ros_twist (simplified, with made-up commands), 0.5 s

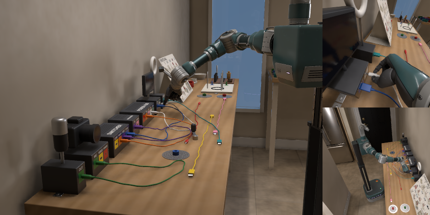R 475 -579 56, 45 -19 -87, -40 -91 0, 0, tips 14 36 124, 16 57 125, 7 45 63, -10 43 56, -22 42 51. Base. Camera 707 1235 454, -11 -97 -23, -99 12 -2

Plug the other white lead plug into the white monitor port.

twist: {linear: {x: 0.003, y: 0.006, z: -0.002}, angular: {x: -0.01, y: -0.02, z: -0.19}}
gripper: {position: 0.000}
thumb: {thumb_x: 0.003, thumb_y: 0.013, thumb_z: -0.006}
index: {index_x: 0.004, index_y: -0.014, index_z: -0.007}
middle: {middle_x: 0.000, middle_y: 0.000, middle_z: 0.000}
ring: {ring_x: 0.000, ring_y: 0.000, ring_z: 0.000}
little: {little_x: 0.000, little_y: 0.000, little_z: 0.000}
cmd_vel: {linear: {x: 0.000, y: 0.000}, angular: {z: 0.000}}
